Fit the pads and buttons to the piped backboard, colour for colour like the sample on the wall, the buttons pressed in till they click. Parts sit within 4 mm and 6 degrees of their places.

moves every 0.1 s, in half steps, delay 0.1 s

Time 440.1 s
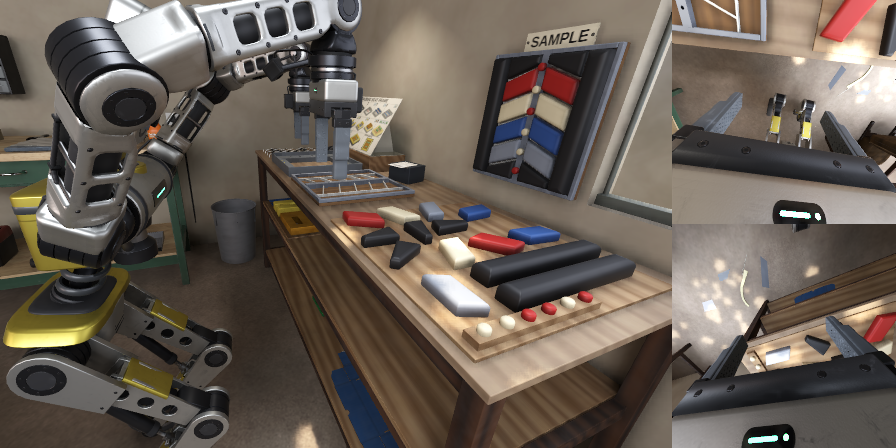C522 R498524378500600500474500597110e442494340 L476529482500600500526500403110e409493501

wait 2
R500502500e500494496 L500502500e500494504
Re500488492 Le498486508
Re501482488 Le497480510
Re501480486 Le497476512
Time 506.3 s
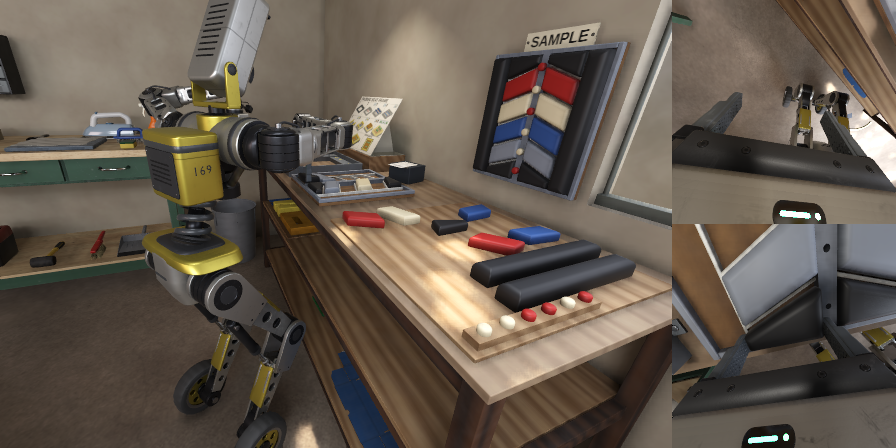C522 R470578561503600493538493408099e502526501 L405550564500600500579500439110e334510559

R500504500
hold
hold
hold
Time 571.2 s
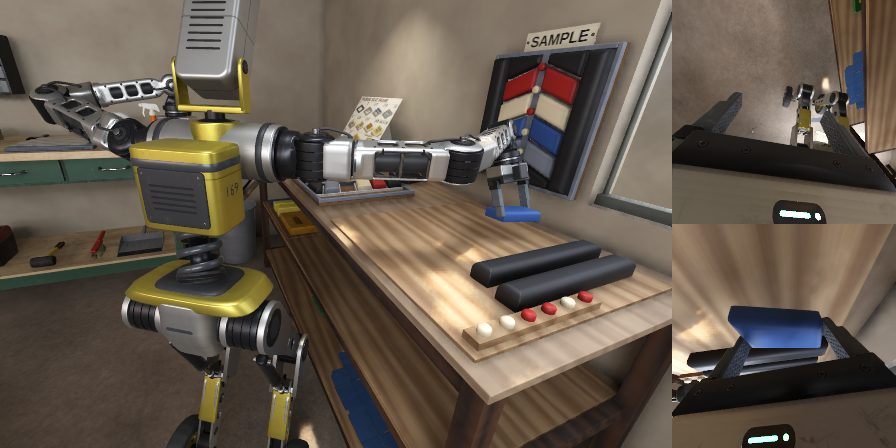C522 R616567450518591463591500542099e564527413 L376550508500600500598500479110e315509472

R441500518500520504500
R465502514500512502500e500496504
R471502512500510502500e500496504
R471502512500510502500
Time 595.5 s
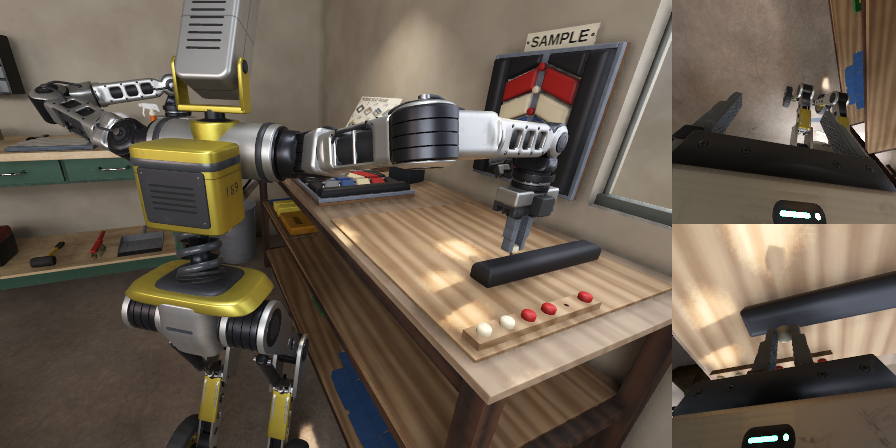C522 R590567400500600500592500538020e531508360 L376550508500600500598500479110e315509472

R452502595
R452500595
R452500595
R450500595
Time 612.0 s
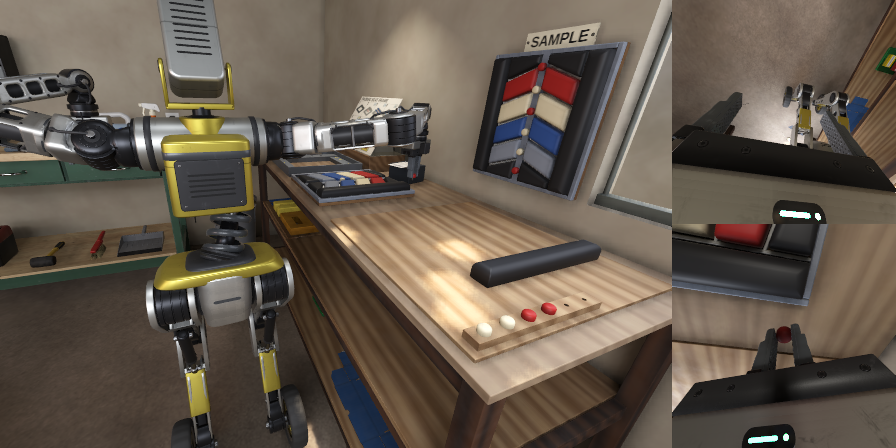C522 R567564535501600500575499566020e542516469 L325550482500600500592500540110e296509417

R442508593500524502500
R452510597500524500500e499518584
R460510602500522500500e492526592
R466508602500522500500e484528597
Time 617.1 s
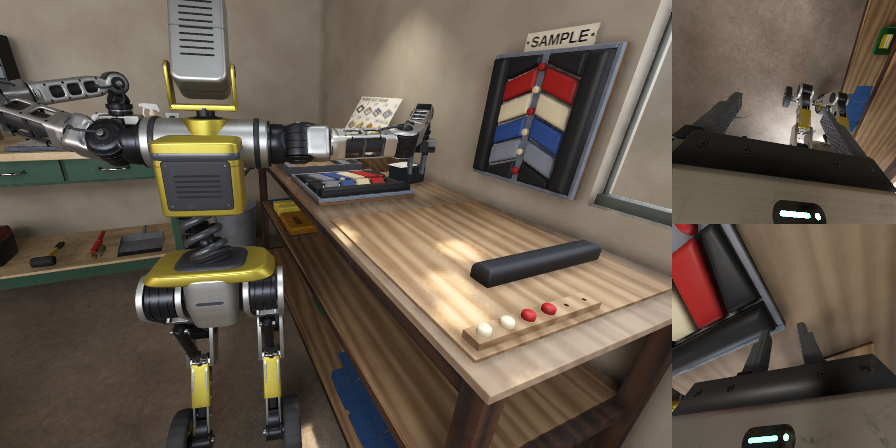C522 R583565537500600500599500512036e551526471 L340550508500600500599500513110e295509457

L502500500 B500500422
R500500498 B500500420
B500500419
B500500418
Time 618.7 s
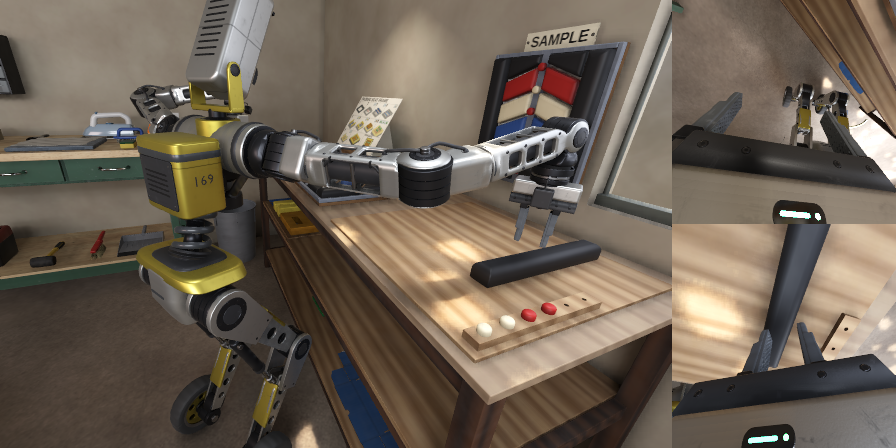C522 R603565397500600500578500438036e536526375 L410550547500600500579500439110e341509541

R502500504 L498500500
hold
hold
hold
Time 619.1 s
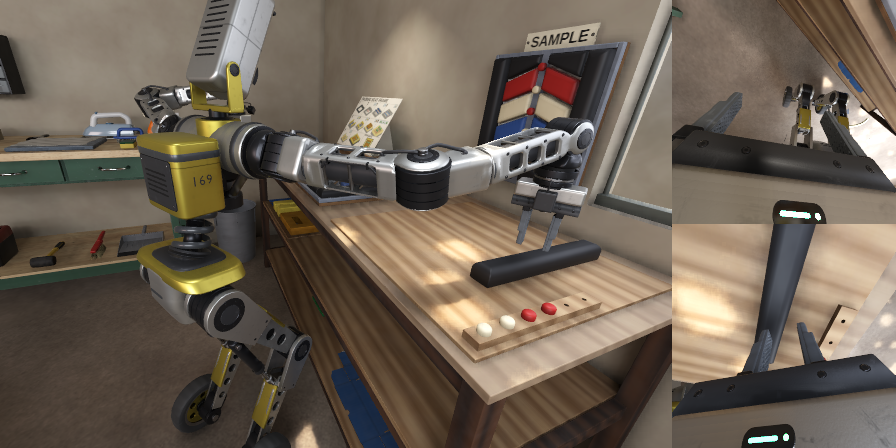C522 R603565395500600500578500437036e536527375 L411550547500600500579500438110e341510541

R496502492500492500500
R491504481500484500500
R484504471500478500500
R482506465500472500500
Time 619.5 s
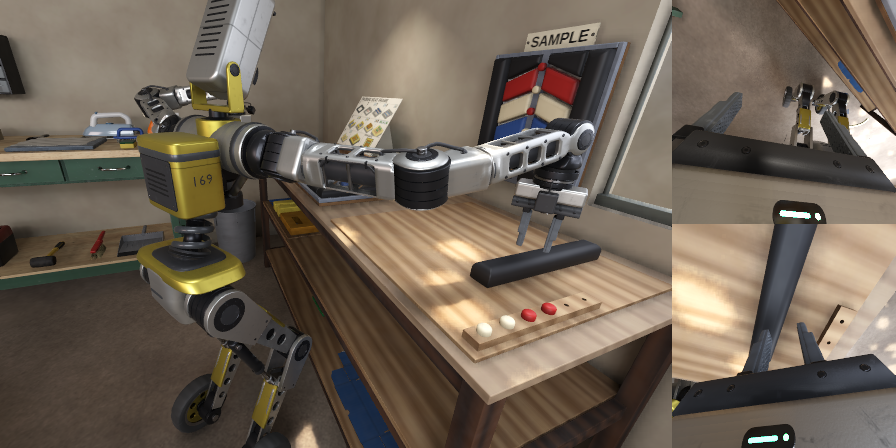C522 R601565392500600500584500445036e533525372 L411550547500600500579500438110e341510541

R480506461500468500500
R478508461500466500500
R478508459500466500500
R478506459500466500500
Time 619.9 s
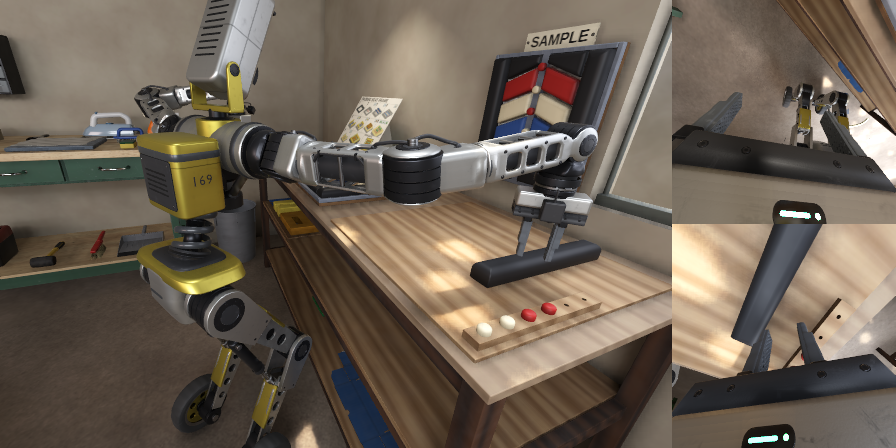C522 R597567383500600500595500468036e527521365 L411550547500600500579500438110e341510541

R478506459500466500500
R478508459500466500500
R478508459500466502500
R478506459500466502500
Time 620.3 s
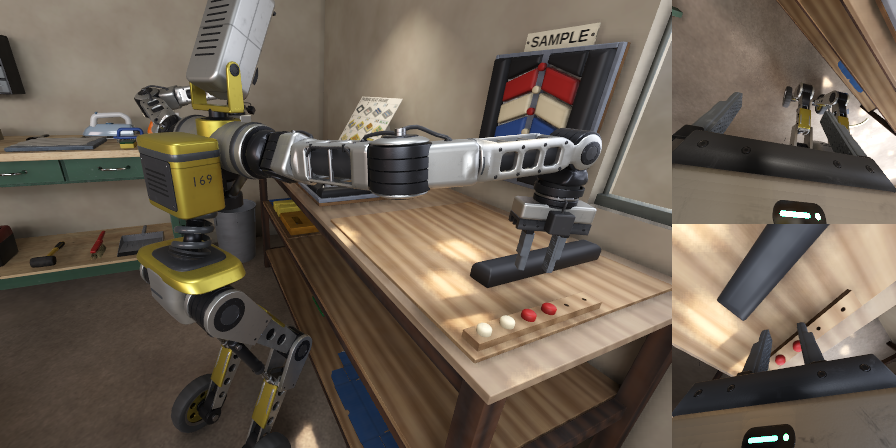C522 R592569374500600500600500493036e521518360 L411550547500600500579500438110e341510541

R478506459500466500500
R478506459500466500500
R478506459500466500500e475500482
R480506461500466500500
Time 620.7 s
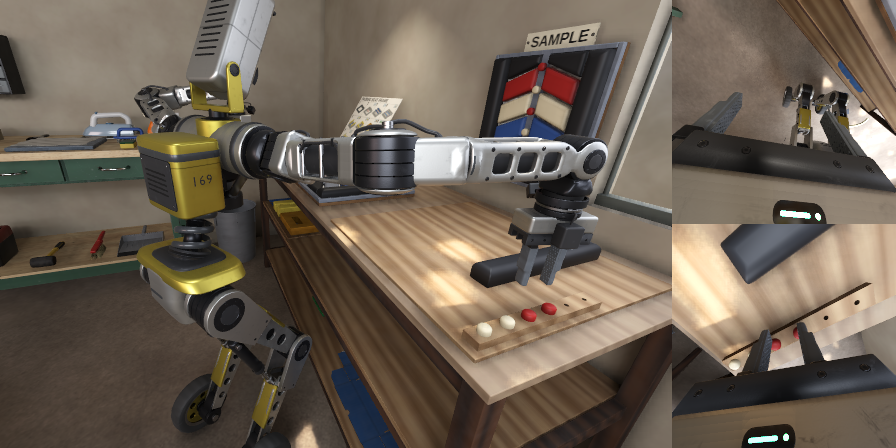C522 R588570366500600500599500516036e516517357 L411550547500600500579500438110e341510541

R482506463500470500500
R484506469500474500500
R489512479500482500500
R493516488500490500500
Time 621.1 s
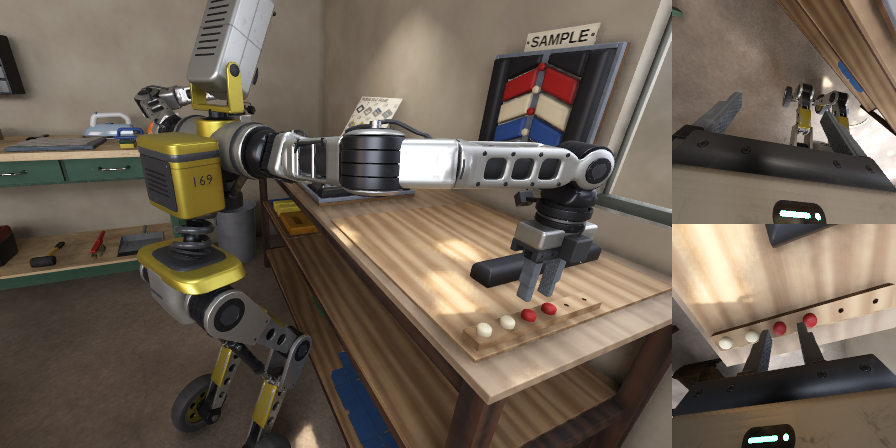C522 R584571359500600500593500537036e512516354 L411550547500600500579500438110e341510541

R498512496
hold
hold
R500500500
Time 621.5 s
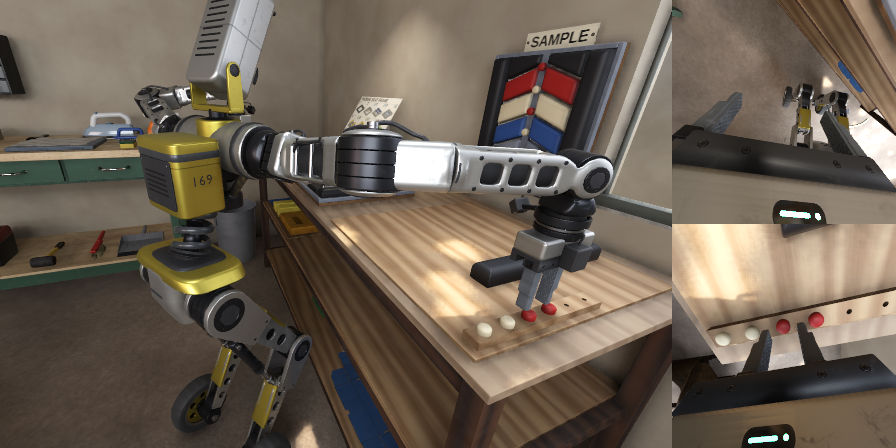C522 R584573358500600500592500539036e512516354 L411550547500600500579500438110e341510541

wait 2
R498514498500502500500
R498526498500504500500
R498528498
R498522500
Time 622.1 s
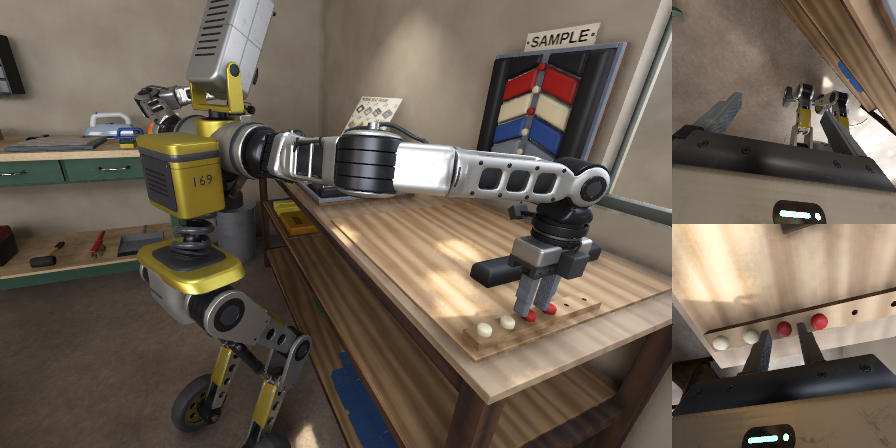C522 R583578358500600500593500537036e512517354 L411550547500600500579500438110e341510541

R500514500
R500506500
R500504500
hold
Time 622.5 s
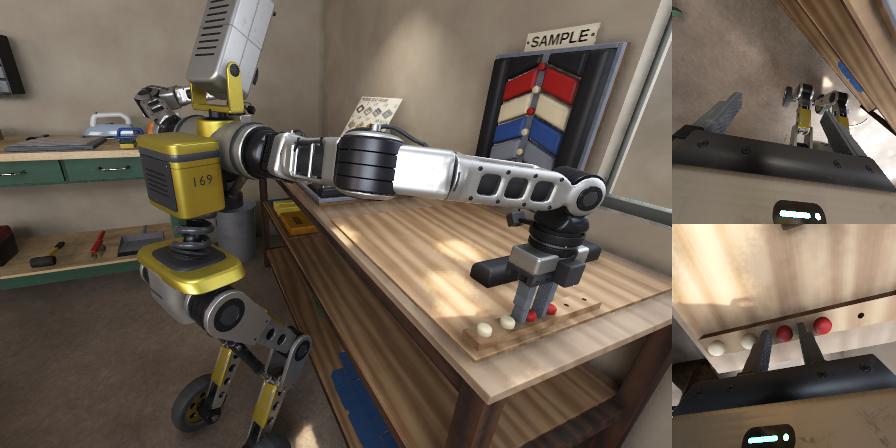C522 R583580358500600500593500537036e512517354 L411550547500600500579500438110e341510541

hold
hold
R500498500500500500464
hold
hold
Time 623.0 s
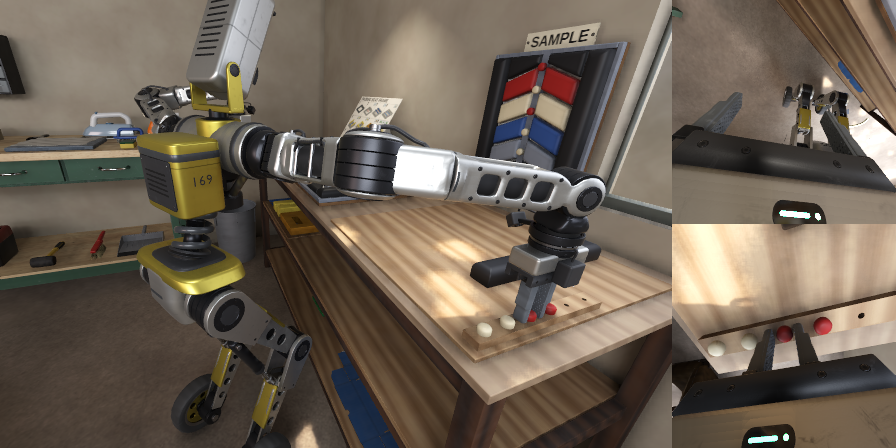C522 R583580358500600500593500537020e512517354 L411550547500600500579500438110e341510541

hold
R500488500
R500468500
R497450514
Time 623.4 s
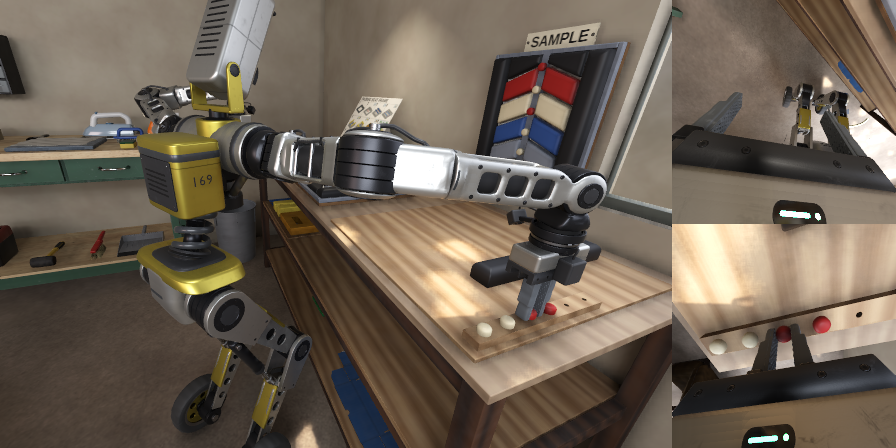C522 R583577358500600500593500537020e511517354 L411550547500600500579500438110e341510541

R490444537e494492498
R482454565e490496495
R475474589
R470492600
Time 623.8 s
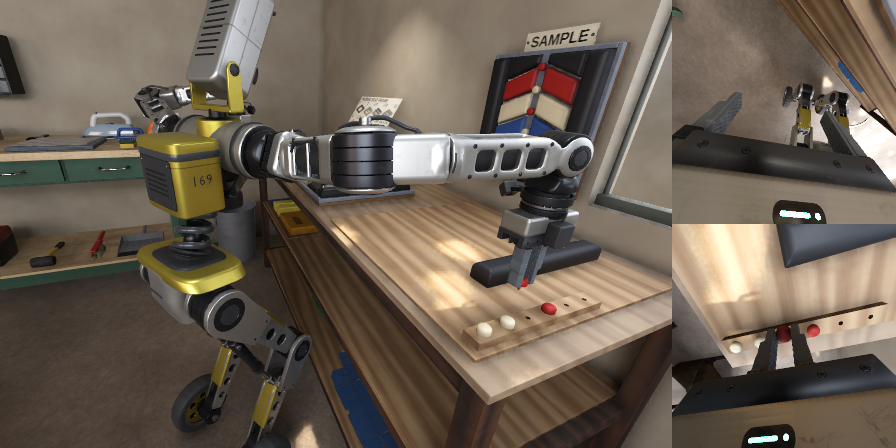C522 R580567371501600500593499537020e510515353 L411549547500600500579500438110e341509541

R470498604
R468500604
R466502604
R466500602e525510514
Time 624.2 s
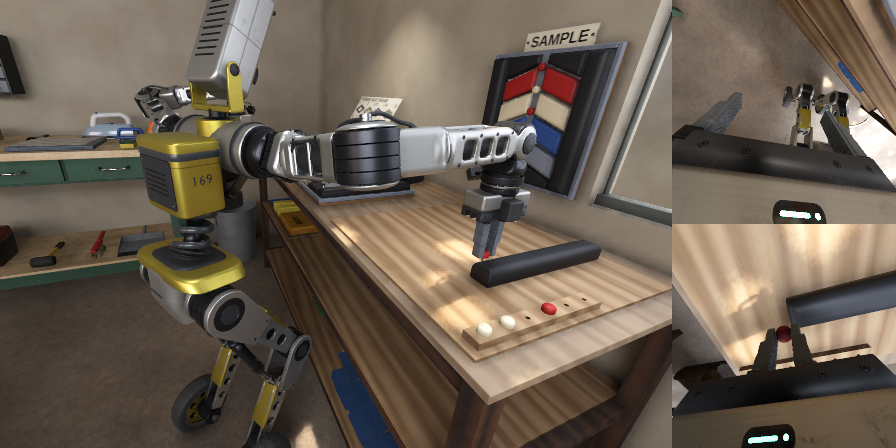C522 R572567396500600500593500537020e512514354 L411550547500600500579500438110e341509541

R464500602e533516518
R462500602
R462500602
R462500600
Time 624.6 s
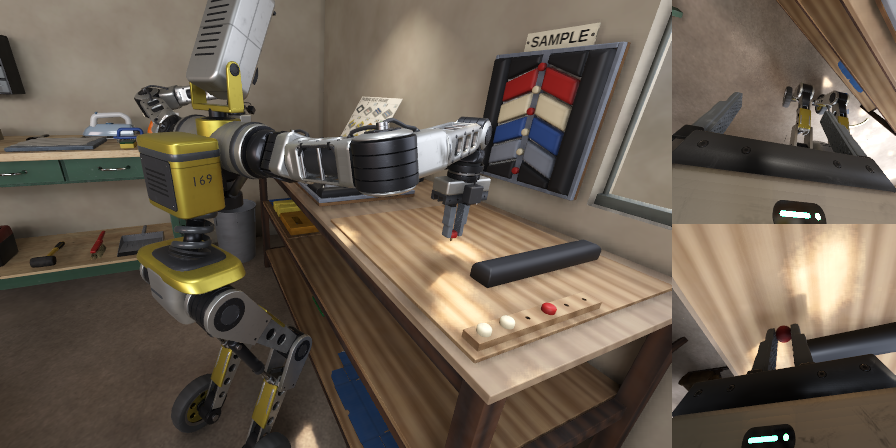C522 R565567415500600500593500537020e520517359 L411550547500600500579500438110e341509541

R460500600
R458502600
R456502600
R454500597
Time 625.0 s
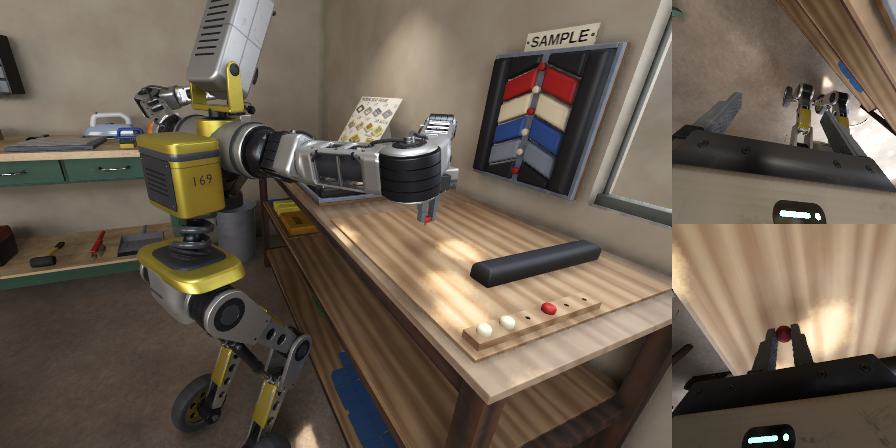C522 R556567437500600500593500537020e532524370 L411550547500600500579500438110e341509541

R454500597
R454500597
R452500597
R450500595e538530600
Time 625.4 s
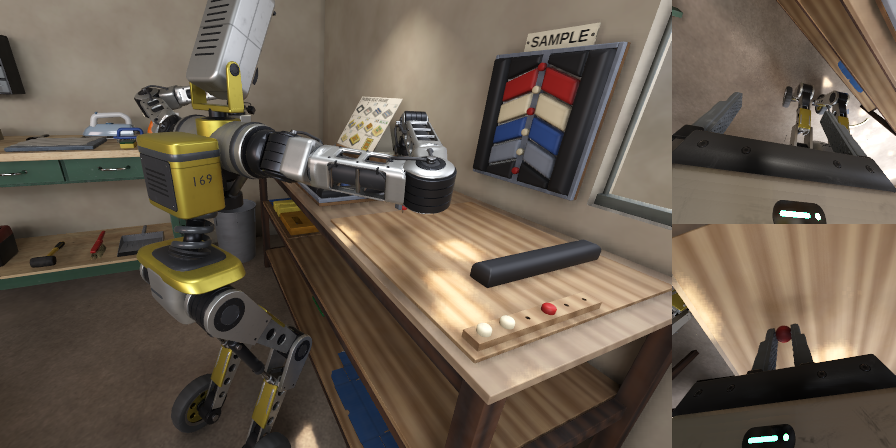C522 R544567461500600500593500537020e543533389 L411550547500600500579500438110e341509541

R448500595e530516602
R448500595e524496600
R446500595e516480599
R446498593e508468597
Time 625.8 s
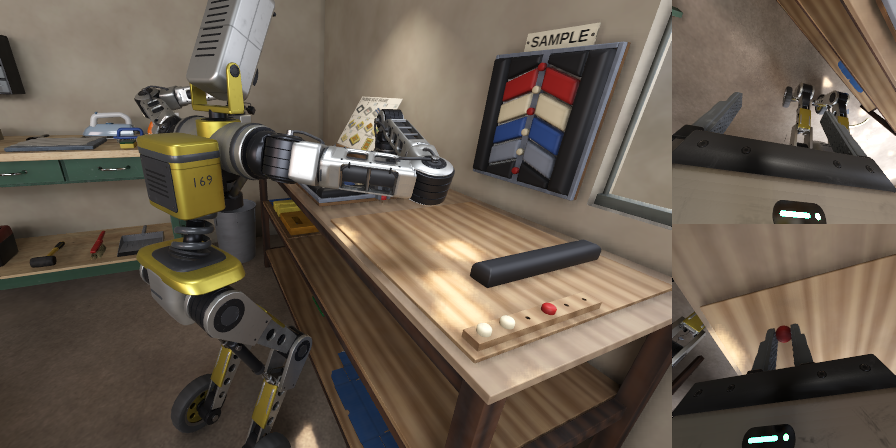C522 R534567479500600500593500537020e549533412 L411550547500600500579500438110e341510541

R444500593e500470596 Le500496500
R444502591e494480598
R442500591e484476597
R440500591e478480595
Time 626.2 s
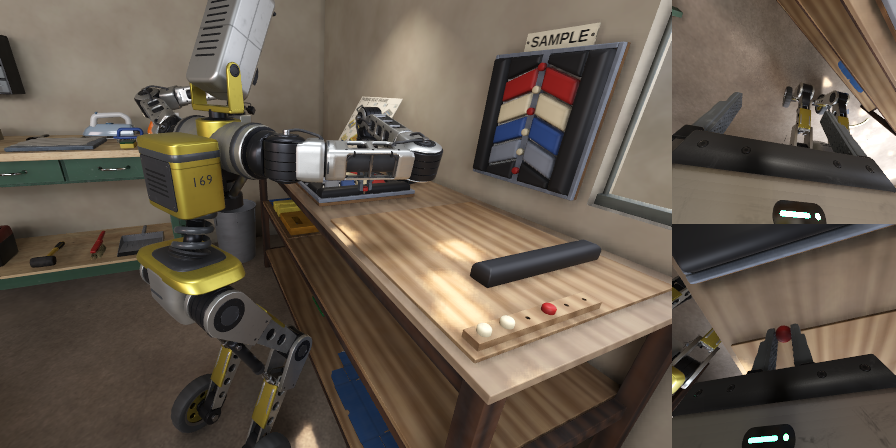C522 R522567499500600500593500537020e547528433 L411550547500600500579500438110e341509541

R440500591e470484594
R439502588e462492594
R437498588
R437498586
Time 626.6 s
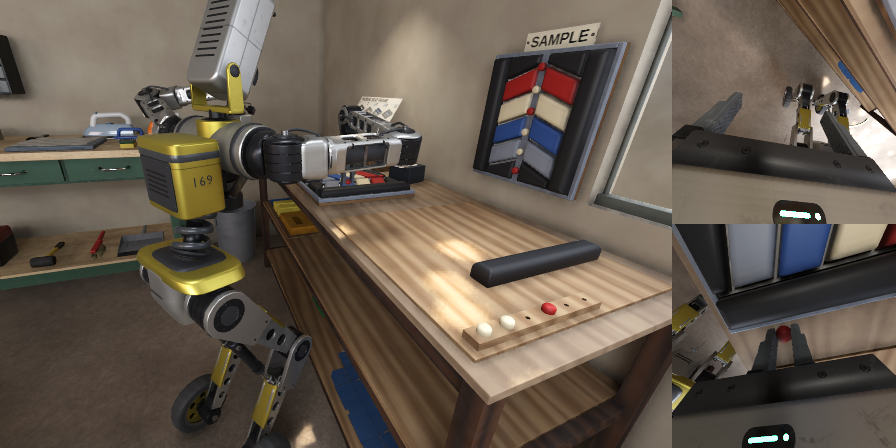C522 R508567518500600500593500537020e539525455 L411550547500600500579500438110e341510541

R437500586
R435500586
R435500586
R437502580
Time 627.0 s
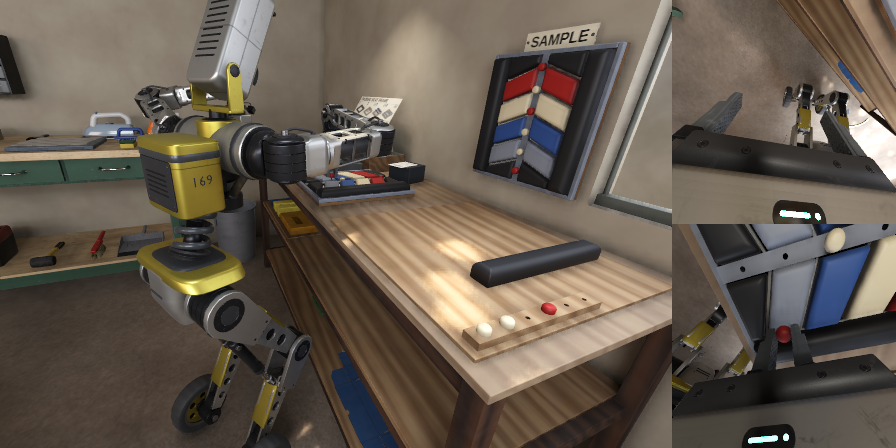C522 R494567537500600499593500537020e524523473 L411550547500600500579500438110e341510541

R442506573
R455512555
R472518534
R489520517
